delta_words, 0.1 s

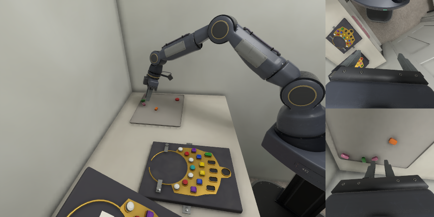R -106 454 775, -33 94 -6, 17 -1 -99, 26. L 360 52 108, 0 100 0, 64 0 -77, 110. Base. Camera 518, -3 57 82, 100 5 0

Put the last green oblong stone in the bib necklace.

R left 26 down 7 away 38 ccw 2 tipleft 2 L right 0 B500500500
